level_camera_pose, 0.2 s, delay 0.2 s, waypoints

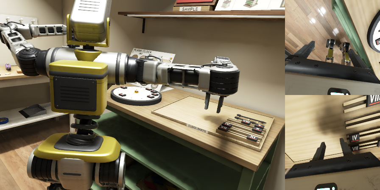R 351 308 887, 0 100 0, 77 0 -64, 47. L -359 216 1107, 0 100 0, 100 0 0, 110. Base. Camera 388, 2 29 96, 100 -8 0
R588577472500600500577500436047 L410554527500600500600500500110 B500500500

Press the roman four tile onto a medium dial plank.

R600577457500600500578500437047
